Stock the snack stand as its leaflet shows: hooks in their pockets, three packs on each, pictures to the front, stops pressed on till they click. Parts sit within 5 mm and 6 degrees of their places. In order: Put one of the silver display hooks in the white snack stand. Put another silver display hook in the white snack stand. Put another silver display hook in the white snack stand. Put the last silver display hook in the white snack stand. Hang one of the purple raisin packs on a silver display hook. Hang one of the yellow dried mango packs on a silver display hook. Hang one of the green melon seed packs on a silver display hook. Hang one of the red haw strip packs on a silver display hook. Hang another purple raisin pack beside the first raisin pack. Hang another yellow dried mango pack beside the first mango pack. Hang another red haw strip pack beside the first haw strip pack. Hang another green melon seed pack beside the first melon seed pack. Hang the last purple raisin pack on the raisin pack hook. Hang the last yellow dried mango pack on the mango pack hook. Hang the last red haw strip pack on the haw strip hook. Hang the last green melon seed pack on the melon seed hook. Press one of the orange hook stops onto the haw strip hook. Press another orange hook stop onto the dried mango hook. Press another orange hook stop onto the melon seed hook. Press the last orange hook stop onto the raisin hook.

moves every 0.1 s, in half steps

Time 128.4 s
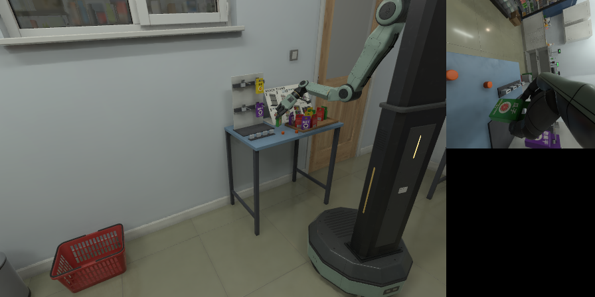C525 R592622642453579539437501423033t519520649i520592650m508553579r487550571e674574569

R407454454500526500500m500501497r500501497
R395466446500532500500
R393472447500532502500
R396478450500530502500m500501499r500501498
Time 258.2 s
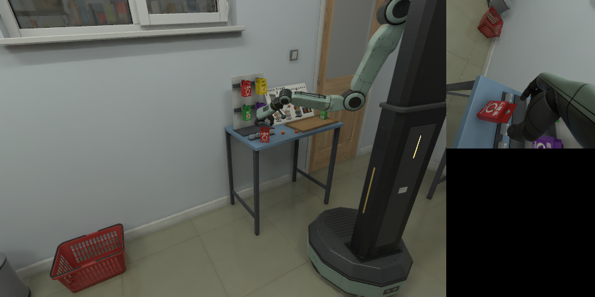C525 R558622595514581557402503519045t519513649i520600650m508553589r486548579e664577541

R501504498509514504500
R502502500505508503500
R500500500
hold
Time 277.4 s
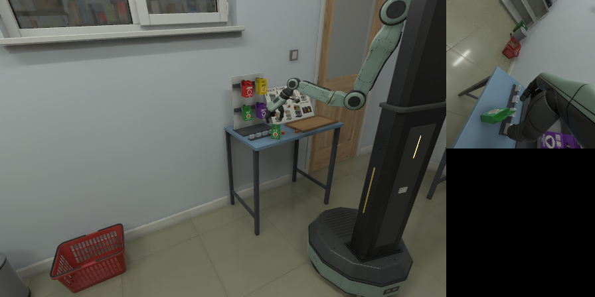C525 R576619606508592538401512493045t519511649i520598650m508552589r486549579e671578548

R499514496528546505500t500499500i500503500
R499514496526542506500t500502500
R501514498526540504500
R501512498524534504500
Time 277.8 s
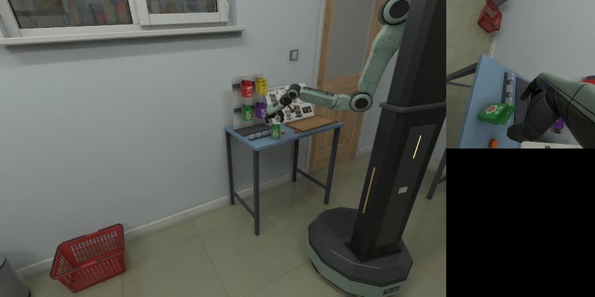C525 R577621606519584550404506527045t519512649i520600650m508552590r486549579e675580542

R501512498520528505500
R501510498515522502500
R502506500511518501500
R500502500507510502500
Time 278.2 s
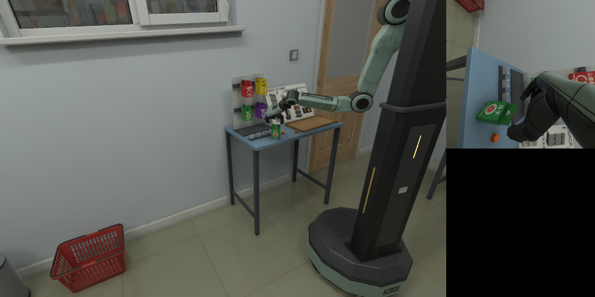C525 R577622606526579555410500543045t519512649i520600650m508552590r486549579e674579540

hold
hold
R504516501501504498500
R508534500501506498500
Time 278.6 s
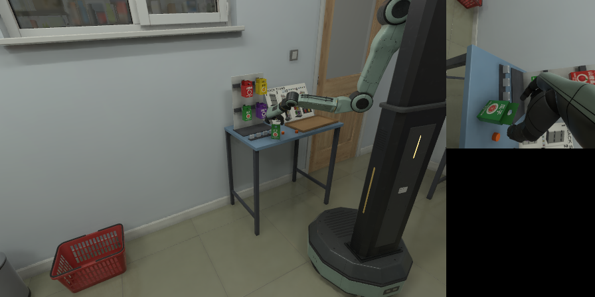C525 R578625606528579555411500545045t519512649i520600650m508552590r486549579e673579540

R508540500500504498500
R504536499500502500500
R502530500
R502524500
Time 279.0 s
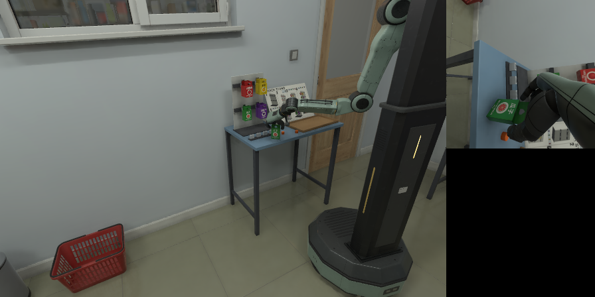C525 R579633606529578555411500546045t519512649i520600650m508552590r486549579e673579540

hold
R500504500
hold
hold
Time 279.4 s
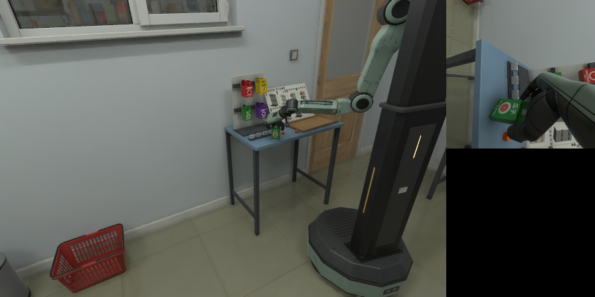C525 R579634606529578555411500546045t519512649i520600650m508552590r486549579e674579540

R500500500498502500500t500501500i500498500
Rt500505500i500495500
hold
Rt500505500i500495500
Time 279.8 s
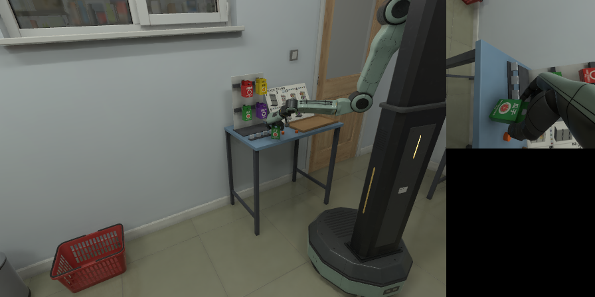C525 R579634606529579554412500547038t519517649i520595650m508552590r486549579e673579540

Rt500504500i500495500
Rt500504500i500495500
Rt500504500i500495500
Rt500502500i500497500
Rt501506499i501494499m500500497r500500498
Rt501510499i501491499m500499496r500500496
R500496500
